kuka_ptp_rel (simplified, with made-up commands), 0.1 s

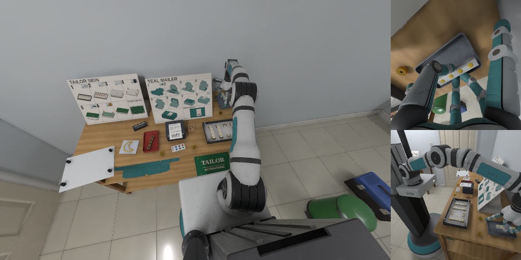R joints 17 65 44 0 71 71, 761 -217 848, 0 -1 -100, 3 -100 1, 17, tips 0 -16 146, 100 -33 140, 9 14 147, -10 14 146, -101 -33 139. Torso joints 612. Base. Head -11 55. Camera 14 171 1547, 56 -11 -82, -20 -98 0

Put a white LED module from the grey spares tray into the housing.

PTP_REL {A1 0.23, A2 -2.36, A3 4.25, A4 0.52, A5 -1.81, A6 0.09}
GRIP(2.0)
